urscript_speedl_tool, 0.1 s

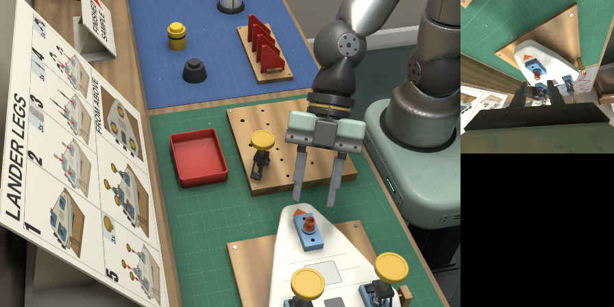R 134 657 541, -15 74 -65, 97 0 -22, 40. Camera 796, 1 72 69, 100 -1 0

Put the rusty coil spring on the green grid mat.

speedl(in_tool([0.000, 0.000, 0.000, 0.00, 0.00, 0.00]), a=5)
rq_move(181)
